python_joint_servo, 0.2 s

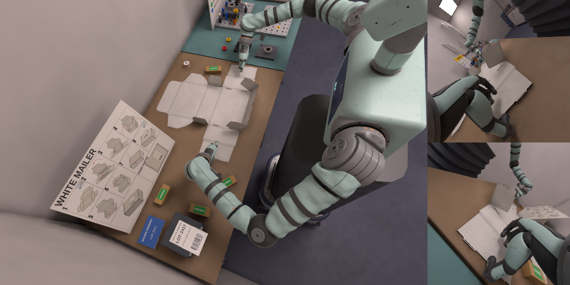R joints 44 62 -55 71 148 -78 -75, 472 -306 15, 5 16 -99, -5 99 15, 30, tips 13 10 91, 13 68 92, 5 37 62. L joints 31 49 -33 89 118 -76 -48, 451 198 15, 7 -16 -98, -3 99 -16, 30, tips 13 -10 91, 13 -68 92, 5 -36 63. Torso joints 306. Base. Camera 228 515 896, 25 -38 -89, -93 -34 -12
right.servo_j([0.777, 1.088, -0.951, 1.240, 2.585, -1.355, -1.317])
right.gripper.move(0.030)
right.move_thumb(0.013, 0.010, 0.091)
right.move_index(0.013, 0.068, 0.092)
right.move_middle(0.005, 0.037, 0.062)
left.servo_j([0.545, 0.856, -0.577, 1.561, 2.060, -1.329, -0.845])
left.gripper.move(0.030)
left.move_thumb(0.013, -0.010, 0.091)
left.move_index(0.013, -0.068, 0.092)
left.move_middle(0.005, -0.036, 0.063)
torso.move(0.306)
base.move(0.000, 0.000, 0.000)

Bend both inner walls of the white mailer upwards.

right.servo_j([0.765, 1.068, -0.949, 1.193, 2.593, -1.373, -1.345])
right.gripper.move(0.029)
right.move_thumb(0.013, 0.010, 0.090)
right.move_index(0.013, 0.069, 0.092)
right.move_middle(0.005, 0.037, 0.063)
left.servo_j([0.546, 0.826, -0.591, 1.536, 2.039, -1.318, -0.854])
left.gripper.move(0.029)
left.move_thumb(0.013, -0.011, 0.090)
left.move_middle(0.005, -0.037, 0.063)
